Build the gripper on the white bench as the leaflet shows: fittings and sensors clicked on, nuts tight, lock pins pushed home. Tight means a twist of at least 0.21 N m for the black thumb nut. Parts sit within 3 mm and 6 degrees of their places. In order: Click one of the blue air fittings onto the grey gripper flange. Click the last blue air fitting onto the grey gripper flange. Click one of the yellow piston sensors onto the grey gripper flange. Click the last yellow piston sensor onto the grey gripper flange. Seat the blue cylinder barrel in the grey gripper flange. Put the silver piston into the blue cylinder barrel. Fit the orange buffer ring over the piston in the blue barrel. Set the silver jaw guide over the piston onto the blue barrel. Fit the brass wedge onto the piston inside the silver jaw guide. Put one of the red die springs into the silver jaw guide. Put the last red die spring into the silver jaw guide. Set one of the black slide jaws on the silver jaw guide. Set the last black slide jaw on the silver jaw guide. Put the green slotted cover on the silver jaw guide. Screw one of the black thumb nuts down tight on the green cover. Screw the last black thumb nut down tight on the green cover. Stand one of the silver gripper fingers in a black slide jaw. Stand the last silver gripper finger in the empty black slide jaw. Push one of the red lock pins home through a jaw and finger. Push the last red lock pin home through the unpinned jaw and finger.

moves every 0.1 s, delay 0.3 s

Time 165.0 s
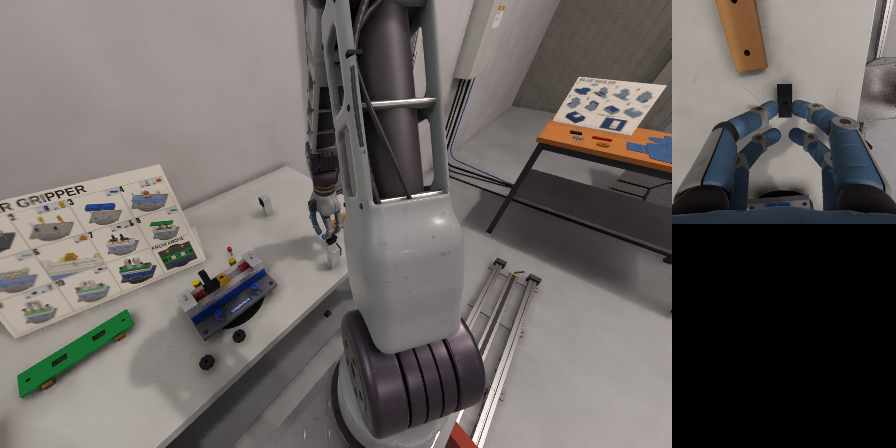C541 R490628384501600500566500425011t518488647i518515647m482513646r482489647e504488331

Rm500496500
Rm500495500
Rt500505498i500492497m500493497r500507496
Rt500513494i500480491m500482490r500519489
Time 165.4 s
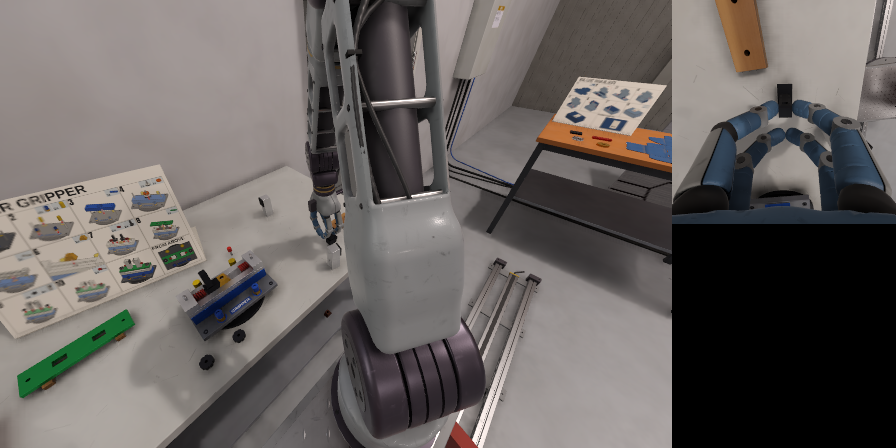C541 R490628384501600500566500425013t518487647i518517647m482508647r482494647e504488331

Rt500521489i500470484m500472482r500529481
Rt500522489i500470484m500471481r500530480
hold
hold
R499487499500498500500t500520489
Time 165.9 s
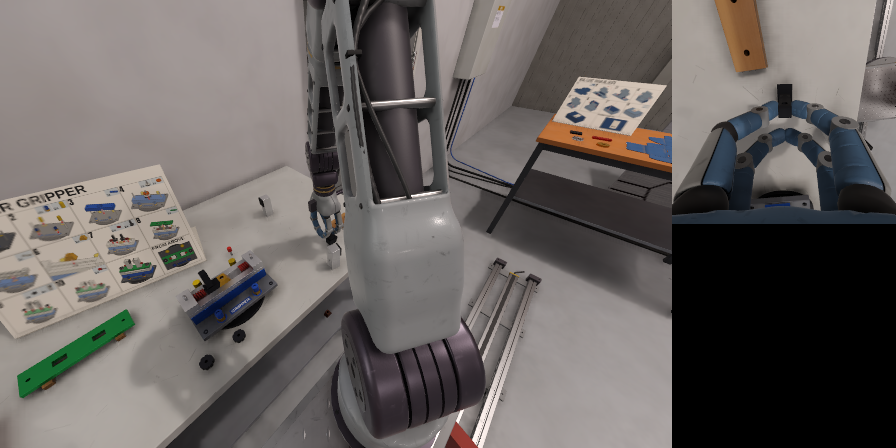C541 R490628384501600500566500425008t518490646i518514646m482506646r482496646e504488331

R496474496500492500500
R486469490499476499500
R475474483497460498500
R469477479496450498500
R468479478496447499500
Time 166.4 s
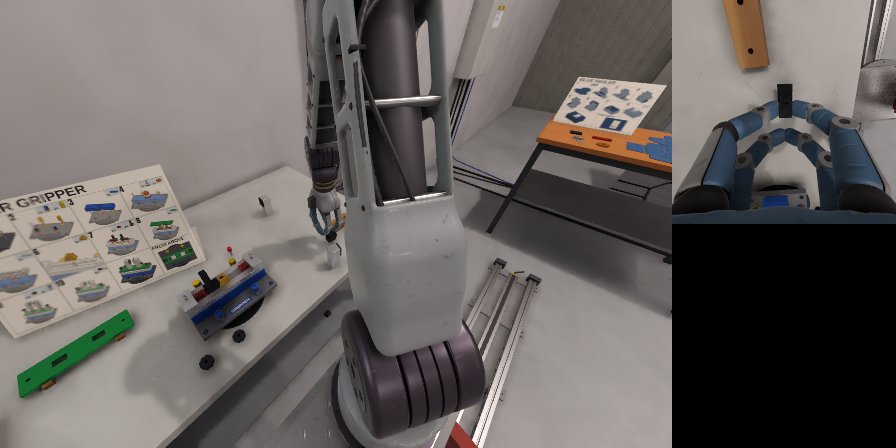C541 R489623383500600500569500428008t518490646i518514646m482506645r482496646e505485327

R467481478495446499500
R467481477494445500500
R467482477494445500500
R467481477493446501500
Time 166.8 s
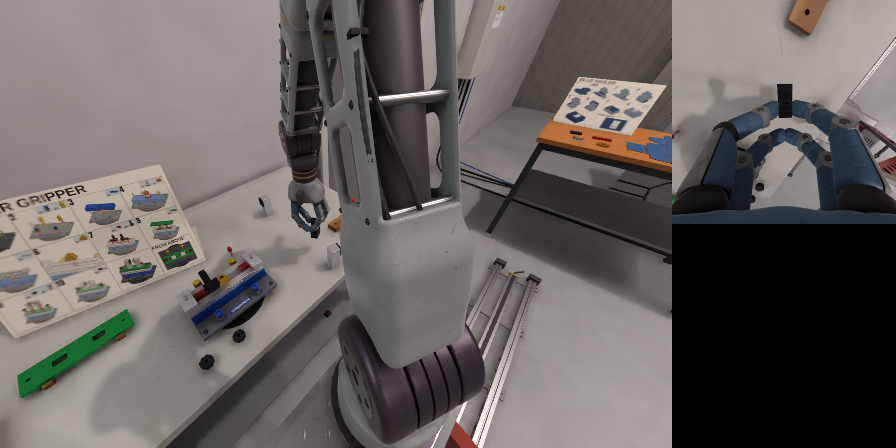C541 R478613375504600497599496485008t518490646i518514646m482506645r482496646e501481318

R467481477492446501500
R467481477492446502500
R467483477492446503500
R467485478491446503500
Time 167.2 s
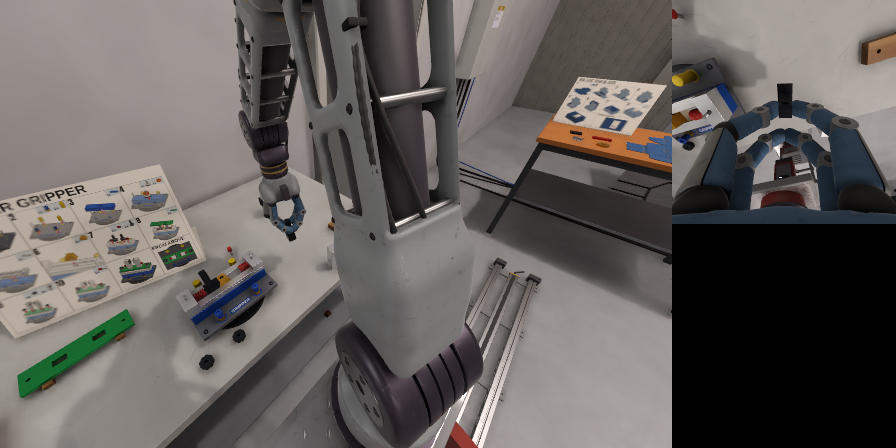C541 R464606365508599493580497561008t519490646i518514646m482506645r482496646e497479310

R467489478490446504500
R467493477490446504500
R468498478489447505500
R470503479490451505500
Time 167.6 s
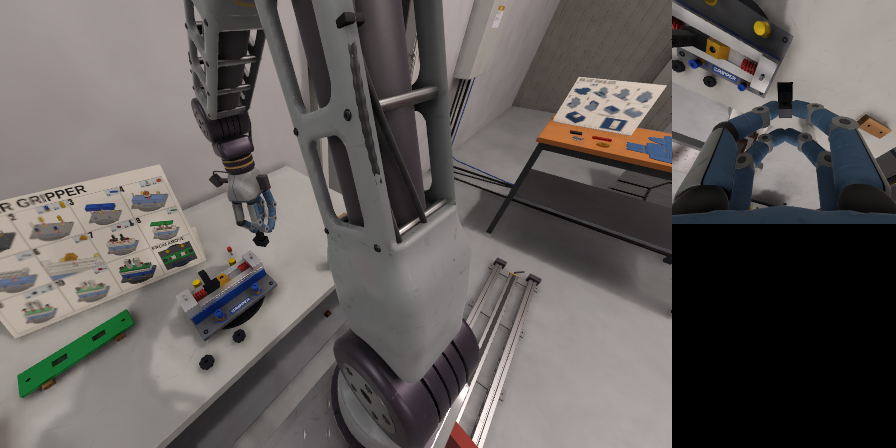C541 R451598355512599490513509599008t519490646i518514646m482506645r482496646e493478306

R479512486492465504500
R488518491495480502500
R495516498498491501500
R498507499
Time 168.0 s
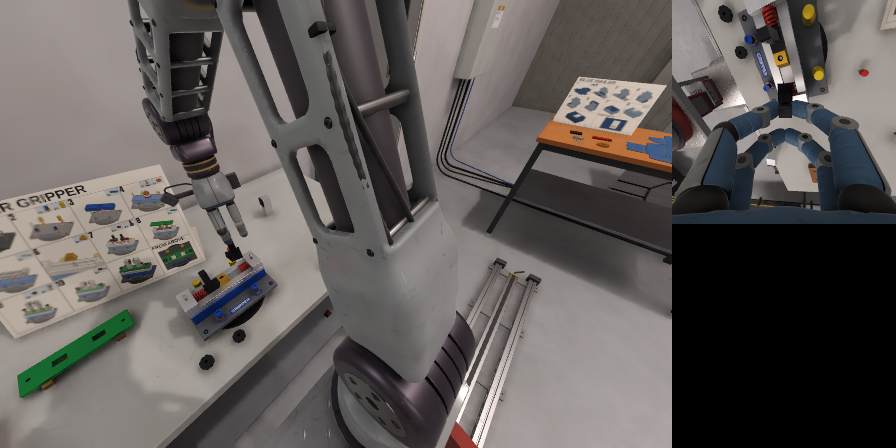C541 R438597346516598486442521579008t519490646i518514646m482506645r482496646e486480305

R500501500
hold
hold
hold
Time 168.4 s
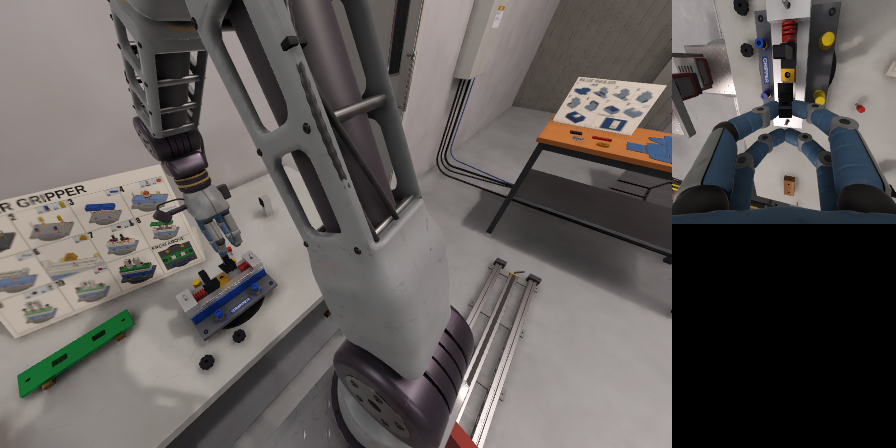C541 R434603344517597485428522565008t519490646i518514646m482506645r482496646e481482307

hold
R500502500498501500500
R500504499496501500500
R500508500497501500500
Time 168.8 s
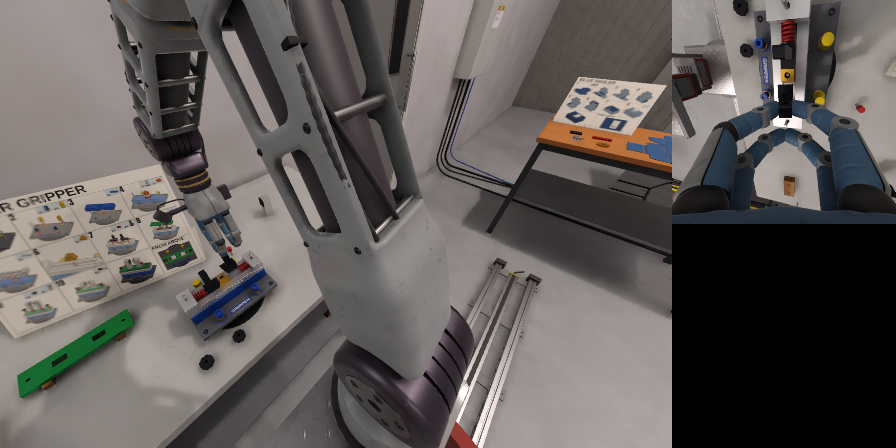C541 R434603344517597485428522565008t519490646i518514646m482506645r482496646e481482307

R500510500
R500511500
R500508500
R501505501
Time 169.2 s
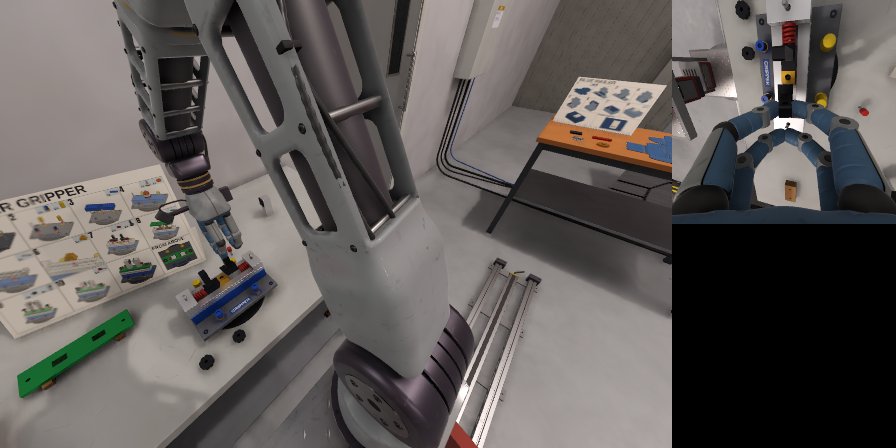C541 R434605343516597482428525565008t519490646i518514646m482506645r482496646e480483309

R501503501
hold
R499500500
R498499502
